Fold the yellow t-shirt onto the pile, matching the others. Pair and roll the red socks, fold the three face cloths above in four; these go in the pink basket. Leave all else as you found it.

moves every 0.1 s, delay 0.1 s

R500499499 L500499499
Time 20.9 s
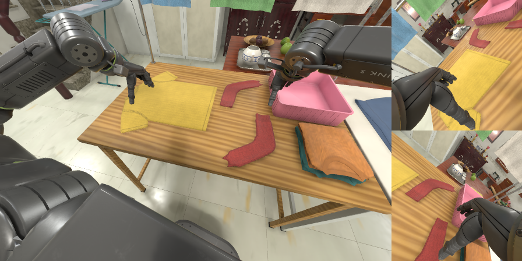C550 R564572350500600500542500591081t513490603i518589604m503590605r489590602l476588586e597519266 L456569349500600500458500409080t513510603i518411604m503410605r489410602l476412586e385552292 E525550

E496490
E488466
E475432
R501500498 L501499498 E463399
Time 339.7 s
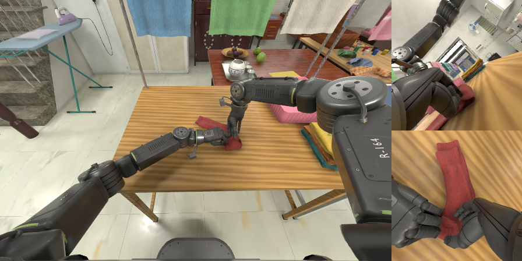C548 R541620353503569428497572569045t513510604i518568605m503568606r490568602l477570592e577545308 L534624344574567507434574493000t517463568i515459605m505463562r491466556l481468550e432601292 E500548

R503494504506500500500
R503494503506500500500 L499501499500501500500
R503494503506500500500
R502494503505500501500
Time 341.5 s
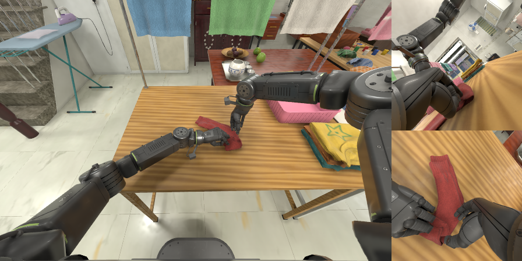C548 R543615355503584446496554584045t513510604i518568605m503568606r490568602l477570592e585538304 L534624344574567506434574494000t517463568i515459605m505463562r491466556l481468550e432601292 E500548

R502489489521499501500
R501491488521498501500e527495481
R500494486520498501500e527501481
R500495485521498502500
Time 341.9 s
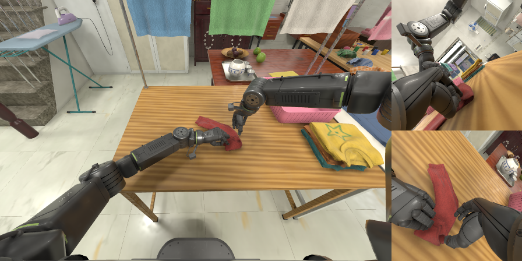C548 R544612353503594466495534594045t513510604i518568605m503568606r490568602l477570592e594534298 L534624344574567506433574494000t517463568i515459605m505463562r491466556l481468550e432601292 E500548

R500496484521498502500
R500496482521498502500
R499497481520498502500
R499498481520498502500
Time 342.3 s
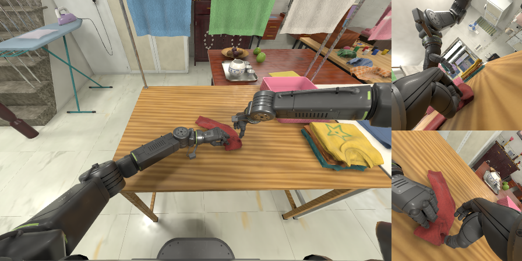C548 R544611349501599488492512599045t513510604i518568605m503568606r490568602l477570592e603535292 L534624344574567506433574494000t517463568i515459605m505463562r491466556l481468550e432601292 E500548

R499500480520498502500
R499501480521498502500
R499503479521498502500
R499505478521499502500
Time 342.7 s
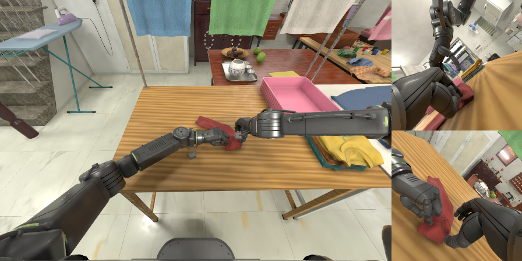C548 R544611344500600510490490599045t513510604i518568605m503568606r490568602l477570592e609539286 L534624344574567506433574494000t517463568i515459605m505463562r491466556l481468550e432601292 E500548

R499506480518499502500
R499505484514499502500e511526488
R499503489509499501500e507517492
Re505510495
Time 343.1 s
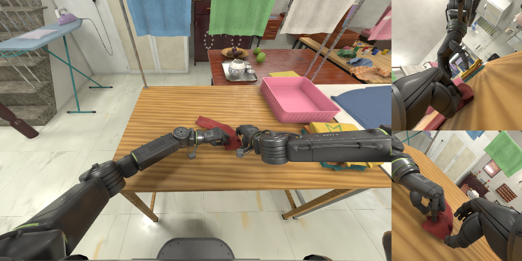C548 R544613339497596528490472595045t513510604i518568605m503568606r490568602l477570592e614547282 L534624344574567506433574494000t517463568i515459605m505463562r491466556l481468550e432601293 E500548

hold
R499499499501500500500
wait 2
R498502499501500500500
R498504499502499500500
